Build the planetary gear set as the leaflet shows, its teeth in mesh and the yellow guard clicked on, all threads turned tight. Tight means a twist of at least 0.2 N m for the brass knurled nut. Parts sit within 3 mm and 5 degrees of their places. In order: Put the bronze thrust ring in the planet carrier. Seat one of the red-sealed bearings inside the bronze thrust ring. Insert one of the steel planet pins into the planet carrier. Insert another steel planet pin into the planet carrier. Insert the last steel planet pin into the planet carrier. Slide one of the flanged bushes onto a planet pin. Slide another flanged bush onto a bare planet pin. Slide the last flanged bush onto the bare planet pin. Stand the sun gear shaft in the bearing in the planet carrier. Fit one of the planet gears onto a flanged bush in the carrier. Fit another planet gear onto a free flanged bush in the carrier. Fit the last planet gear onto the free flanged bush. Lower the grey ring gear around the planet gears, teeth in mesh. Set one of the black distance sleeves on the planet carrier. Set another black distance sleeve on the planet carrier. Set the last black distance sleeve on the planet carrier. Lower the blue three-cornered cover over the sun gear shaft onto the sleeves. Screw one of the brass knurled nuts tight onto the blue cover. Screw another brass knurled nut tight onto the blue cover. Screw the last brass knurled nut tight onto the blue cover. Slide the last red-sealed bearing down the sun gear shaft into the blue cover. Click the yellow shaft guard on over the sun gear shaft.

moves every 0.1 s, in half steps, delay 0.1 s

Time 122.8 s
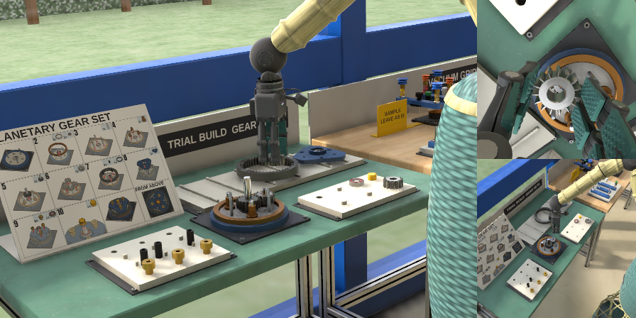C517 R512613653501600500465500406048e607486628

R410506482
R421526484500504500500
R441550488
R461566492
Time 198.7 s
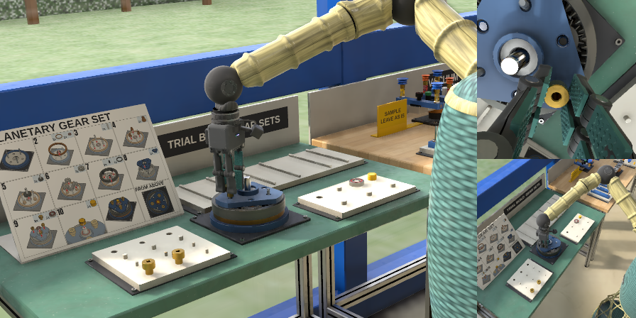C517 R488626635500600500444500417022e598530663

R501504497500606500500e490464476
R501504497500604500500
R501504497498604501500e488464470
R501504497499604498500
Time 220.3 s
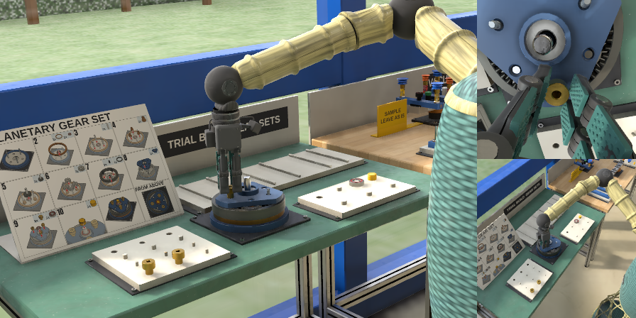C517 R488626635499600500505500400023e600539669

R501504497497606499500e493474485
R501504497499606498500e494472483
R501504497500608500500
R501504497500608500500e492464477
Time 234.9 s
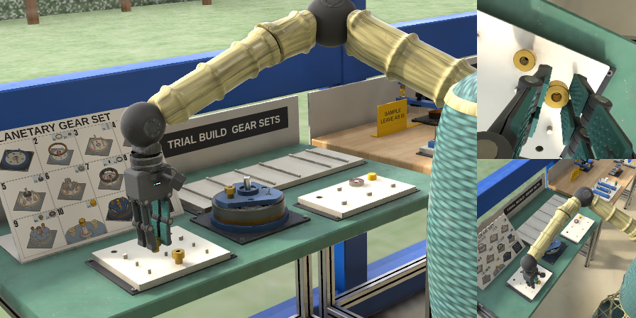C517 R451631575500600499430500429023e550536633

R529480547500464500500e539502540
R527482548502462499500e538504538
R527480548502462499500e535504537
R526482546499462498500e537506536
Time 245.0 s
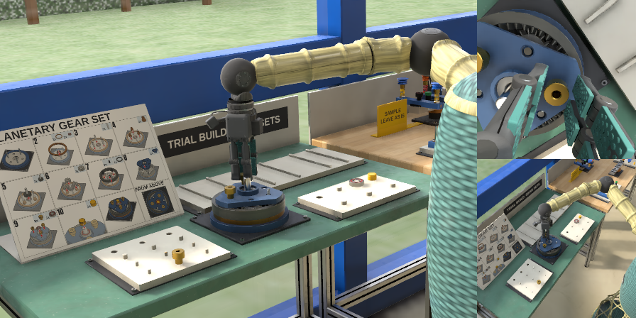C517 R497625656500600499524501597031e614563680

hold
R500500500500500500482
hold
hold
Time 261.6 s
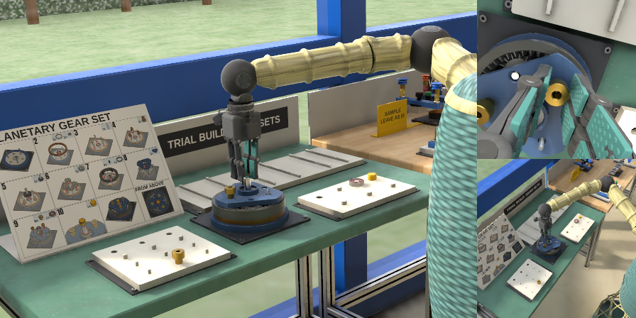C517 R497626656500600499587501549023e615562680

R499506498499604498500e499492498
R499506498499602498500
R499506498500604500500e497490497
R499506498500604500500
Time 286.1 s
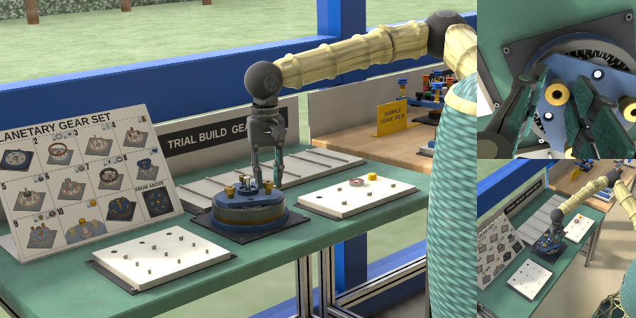C517 R511625638500600500402500480031e623553679

R499500498500396500500
R499500498500396500500e499516504
R500500500500398500500e500522506
R500500500500398500500
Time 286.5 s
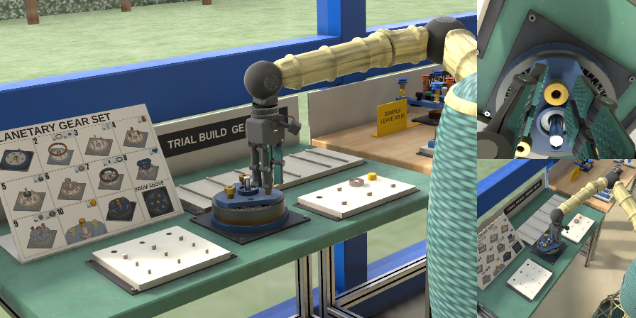C517 R510625638500600499445499416031e623556680

R500500500500398500500e501514504
R499498498501396502500
R499500498501398502500e501516504
R499500498502396499500
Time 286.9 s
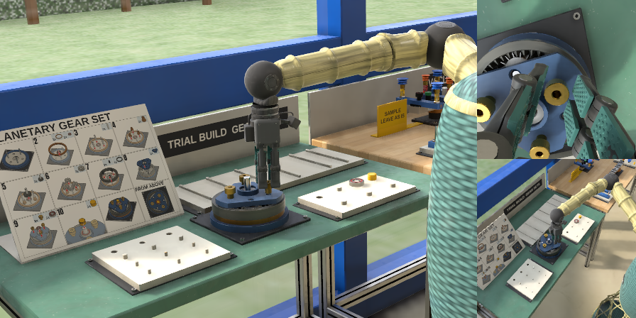C517 R510625638499600499519499402031e623560681

R500502500502398499500e497516503
R499498498500396500500
R502500499500398500500e501516504
R500500500500398500500
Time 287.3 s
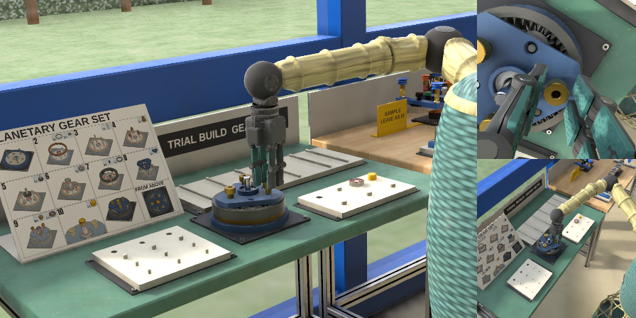C517 R511625638500600499582500443031e623562681

R499500498500396500500e499514503
R499498498500396500500
R499500498501398502500e501514502
R499500498501396502500
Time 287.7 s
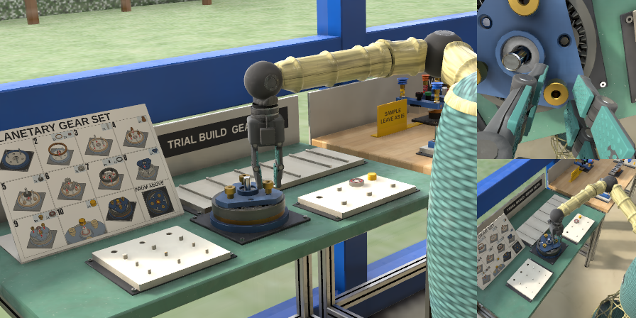C517 R511625638500600499599500516031e623565682

R500500500502396499500e499514503
R500498500502398499500
R499500498500398500500e499514503
R499500498500398500500
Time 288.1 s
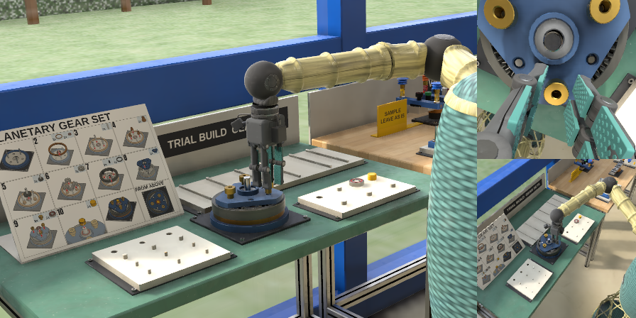C517 R511625638500600500560500580031e623567682

R500500500500408500500e501510502
R500498500500424500500
R499500498500452500500
R499500498500482500500
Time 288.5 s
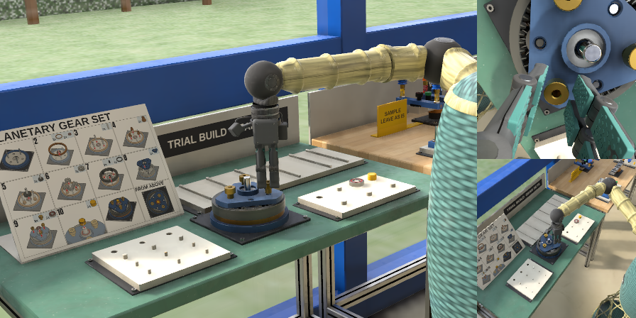C517 R511625638500600499501501600031e623569683

hold
R500500500500500500482
hold
hold
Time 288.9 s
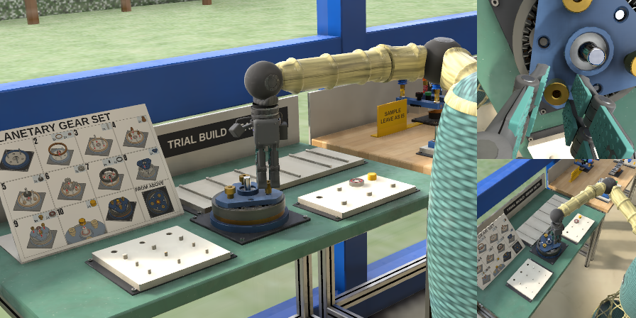C517 R511625638500600499497501600023e623569683

hold
hold
R499502498500512500500e498506501
R499504498500528500500
R499506498500554500500e500500500
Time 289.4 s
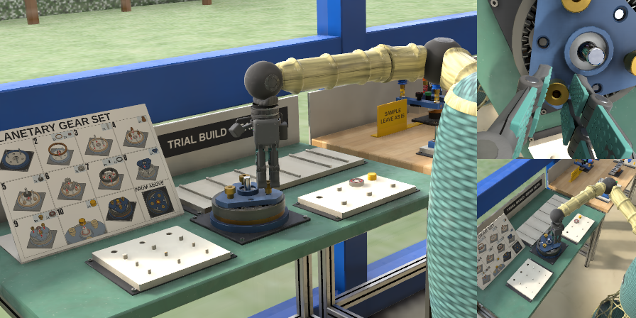C517 R511625638500600500500500600023e622570683

R499506498500584500500
R500506500500598500500e502494499
R500506500500602500500
R500506500500604500500e499492498
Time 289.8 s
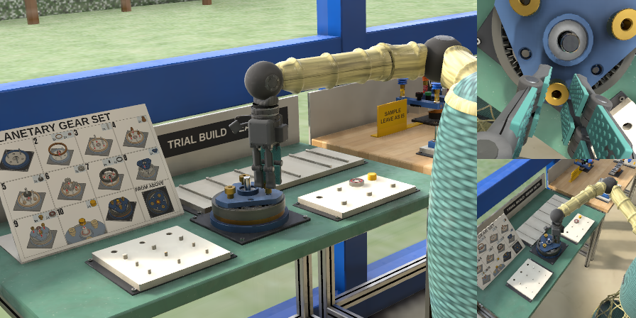C517 R511625638499600500552501585023e623568682

R500506500500604500500e497498499
R500506500500604500500
R500506500500604500500e499490498
R500506500499606498500
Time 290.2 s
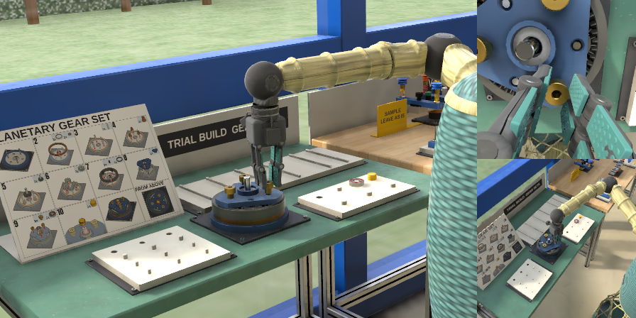C517 R510625638499600500597501525023e623566682

R500506500497604499500e499492498
R500506500500604500500
R500506500500604500500e499492498
R500504500500604500500
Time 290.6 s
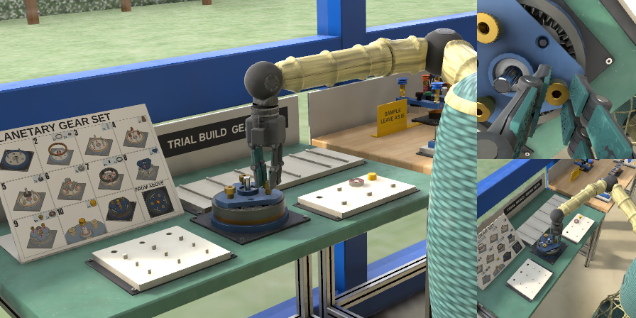C517 R510625638499600500586500450023e623563682

R500504500500604500500e501488497
R500504500500606500500e499492498
R500504500498604501500
R500504500498604501500e501488497
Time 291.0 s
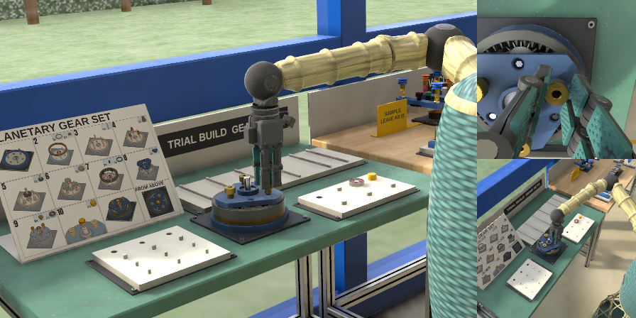C517 R510625638499600500527500404023e623561681

R500504500500604500500
R500504500499604498500e499490498
R500504500497604499500
R500504500498604501500e501492497
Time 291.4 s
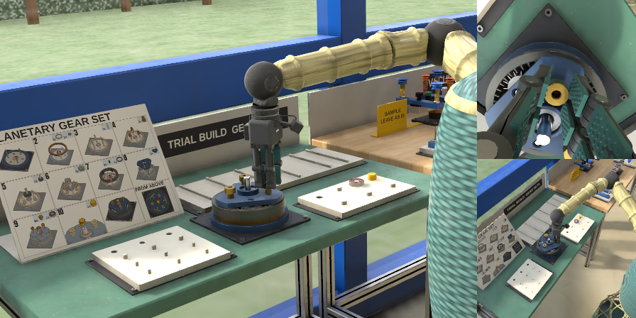C517 R510625638500600500452500412023e623558680

R500504500500604500500
R500504500500602500500e501486496
R500504500500604500500
R500504500500606500500e501484496
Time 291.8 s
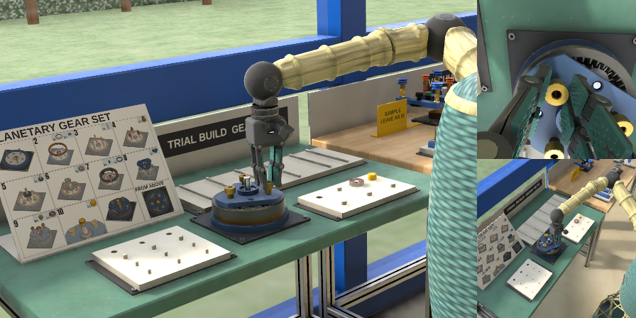C517 R510625638500600500404499471023e623554679

R500504500500604500500e501488497
R500504500500602500500
R500504500500596500500e501486496
R500504500500582500500
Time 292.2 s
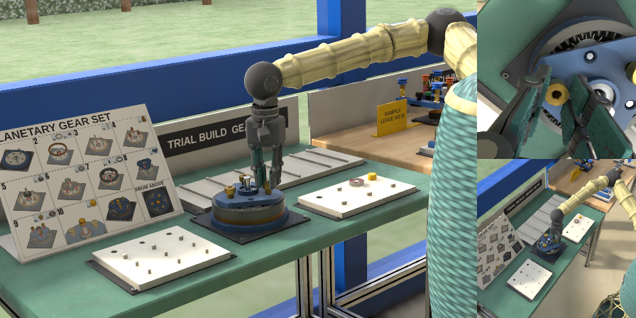C517 R510625638500600500411500546023e623550678

R500504500500558500500
R500504500500528500500
R500504500500508500500
hold
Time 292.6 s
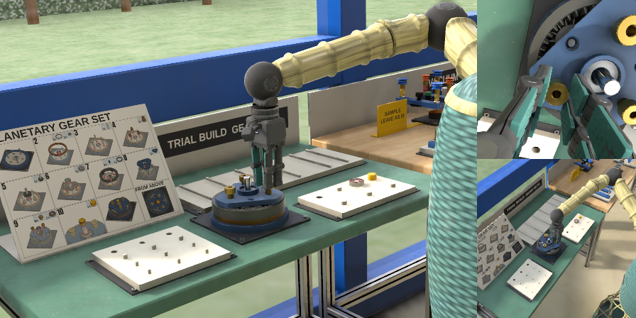C517 R510625638500600500439500579023e623548677

hold
R500502500500484500510e501510504
R500500500500464500508
R500498500500434500500e502516506
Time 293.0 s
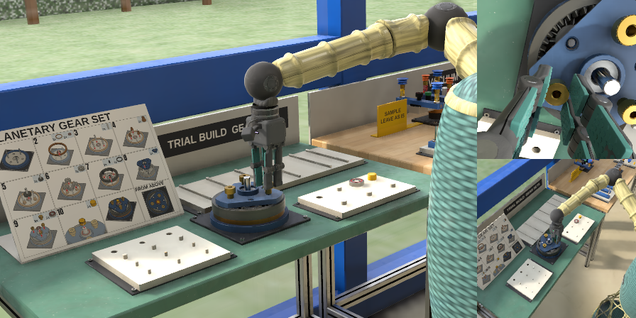C517 R510625638500600500436500577023e623548677

R499498498500410500500
R499500498500400500500e500520506
R499498498500398500500
R500500500500396500500e503522508
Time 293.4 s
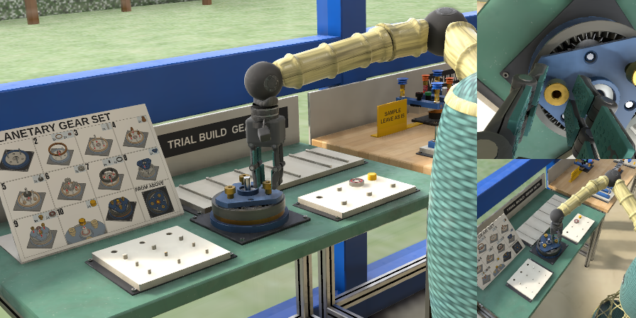C517 R510625638500600500404500527031e623552679

R500498500500396500500
R500502500500398500500e499516504
R499500498500396500500e499518504
R499500498503396501500
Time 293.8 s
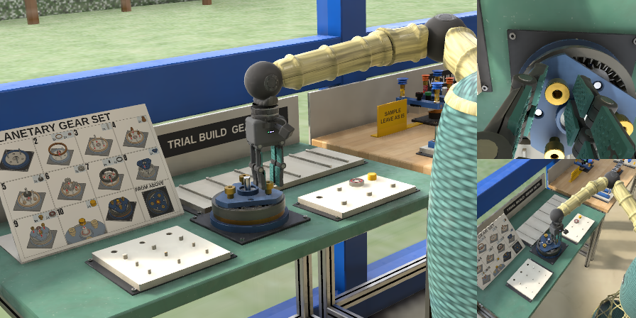C517 R510625638500600499412499452031e623555680

R500500500503398501500e501516504
R499500498500398500500
R500500500499398498500e499516504
R500498500500398500500
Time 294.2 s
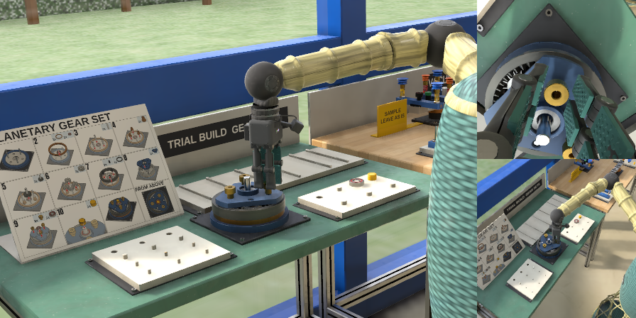C517 R511625638499600500471499404031e623559680

R501500497500398500500e501514504
R501500497500396500500e499520504
R499500498500396500500
R498500501501398502500e501510502
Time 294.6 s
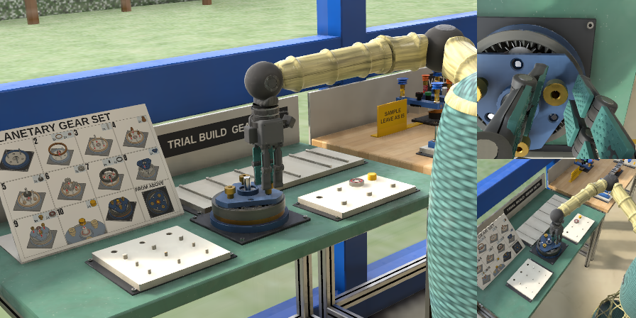C517 R511625638500600499546499411031e623562681

R497500499501398502500e499514503
R499500498502396499500
R499500498502398499500e499512503
R499500498500398500500
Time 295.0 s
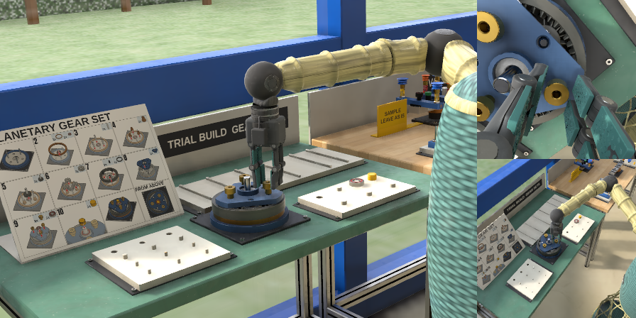C517 R510625638500600500595500469031e623564682

R502500499500396500500e503514503
R500498500500396500500e499514503
R499500498500398500500
R499500498500398500500e503512503
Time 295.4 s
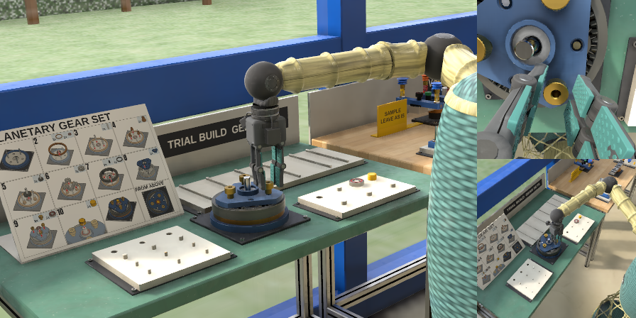C517 R511625638500600499590500544031e623567682

R499500498500396500500
R500500500500398500500e501510502
R500498500501410502500
R500500500501424502500e501512502
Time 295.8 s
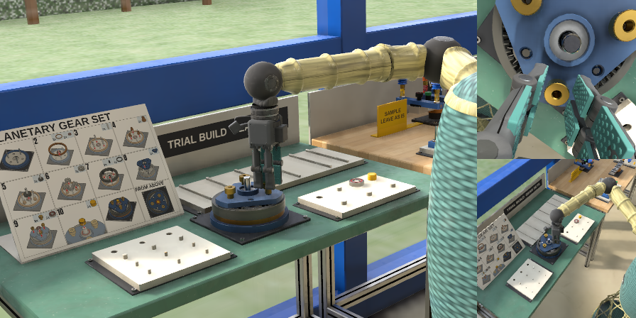C517 R510625638500600499534501594031e622569682

R499500498500452500500
R499500498500480500500
hold
R500498500500500500482
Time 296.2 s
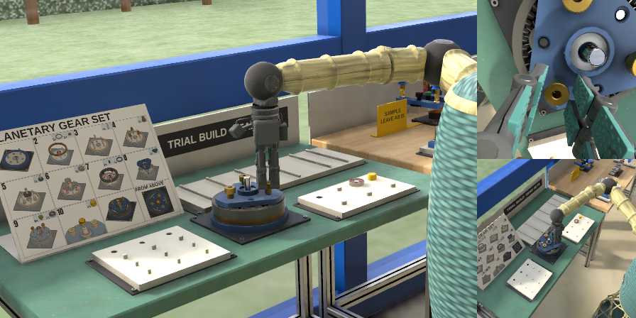C517 R510625638499600499497501600031e623570683

R500500500
hold
hold
hold
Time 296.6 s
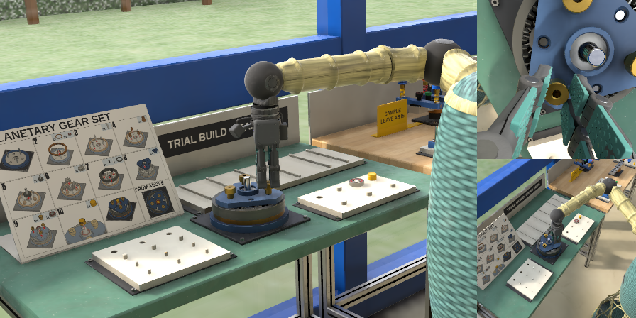C517 R511625638499600499497501600023e623570683

R499502498500512500500
R499506498500528500500
R499506498500554500500e500500500
R499508498500584500500
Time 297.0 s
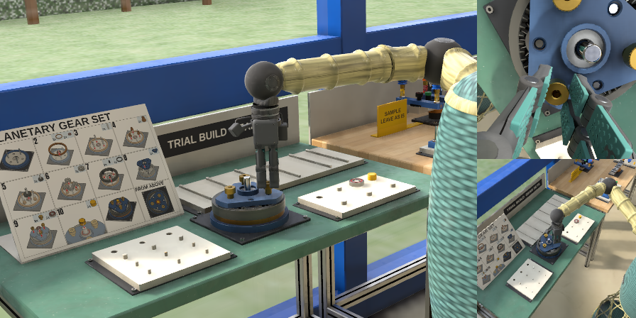C517 R511625638499600499512501599022e623570683

R500508500499600498500e497496499
R500506500499604498500e500498500
R500506500500602500500
R500506500500604500500e499492498
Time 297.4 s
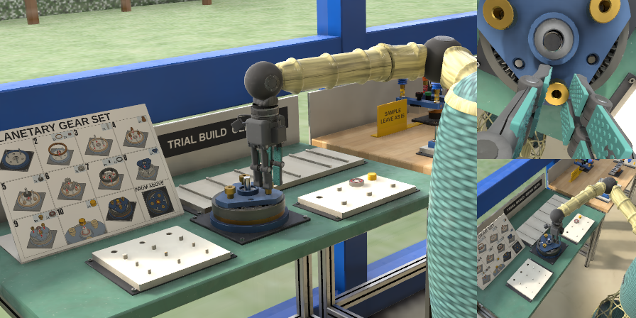C517 R511625638499600500574501567022e623569682

R500506500500604500500
R500506500500604500500e499492498
R500506500500604500500
R500506500498606501500e504490499
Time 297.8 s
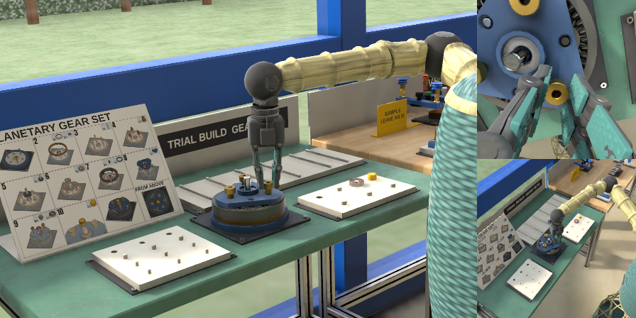C517 R510625638499600500600501496022e623566682

R500506500498606501500e499494498
R500506500499604498500e497494499
R500506500499604498500
R500506500500604500500e501488497
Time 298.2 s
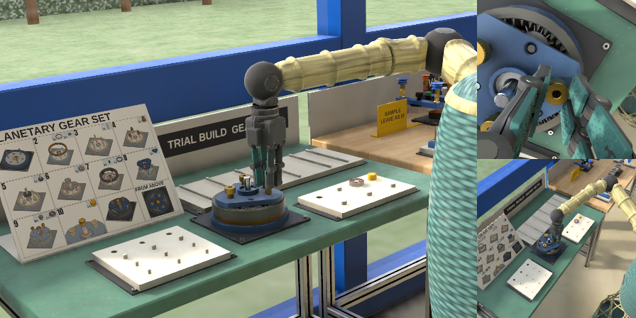C517 R510625638500600500568500427022e623563682

R500506500500604500500e499494498
R500506500500602500500
R500506500500606500500e499492498
R500506500498606501500
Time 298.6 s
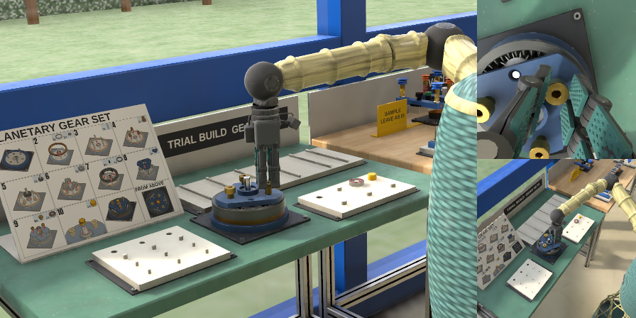C517 R510625638499600500499500400022e623560681

R500506500498604501500e501490497
R500506500500604500500
R500506500499604498500e501486497
R500506500498606501500e501490497
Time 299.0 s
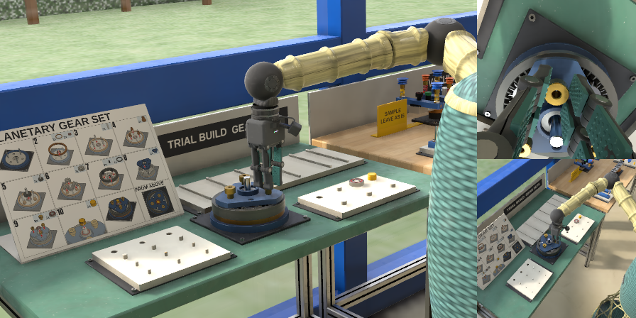C517 R510625638499600500429500429022e623557680

R500506500500606500500e501490497
R500504500500604500500
R500504500500604500500e501488497
R500504500500604500500
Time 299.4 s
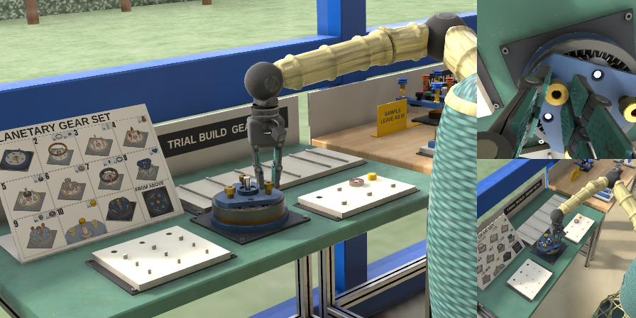C517 R510625638499600500400499499022e623554679

R500504500498604501500e499488496
R500504500498596501500
R500504500500582500500e499488496
R500504500500558500500
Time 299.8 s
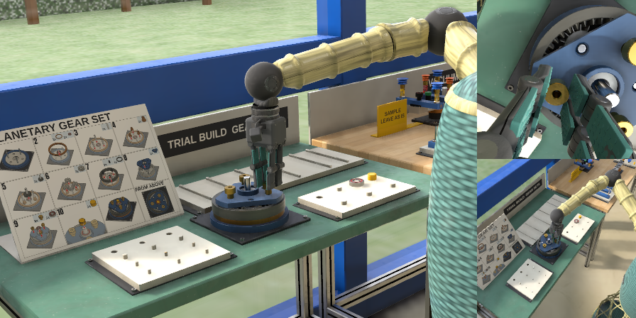C517 R510625638499600500425500566022e623551678

R500504500500528500500
hold
R500504500500502500500
hold
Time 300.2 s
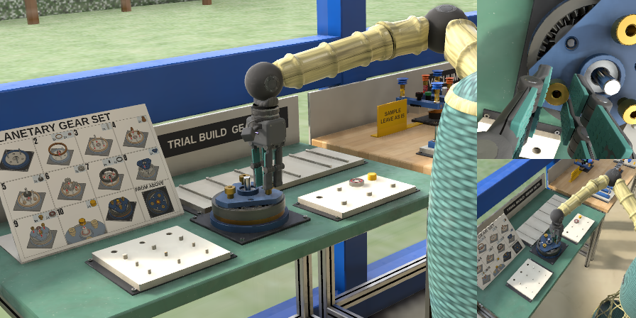C517 R510625638499600500439500579022e623549678

hold
R500502500500484500510
R500500500500464500508e501508502
R500500500500436500500e499516504
R500498500500410500500
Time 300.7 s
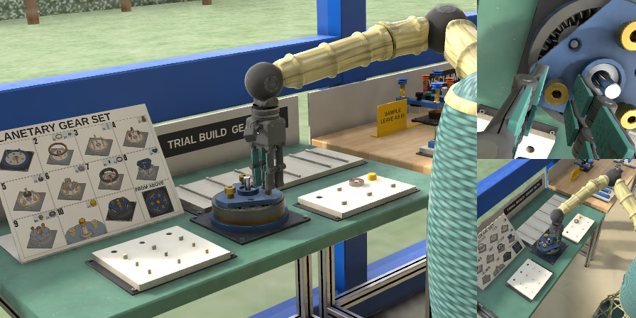C517 R510626638499600500430500571031e623550678

R499498498500400500500e499516504
R499500498502398499500e500520506
R499502498502396499500e500520506
R500500500500398500500
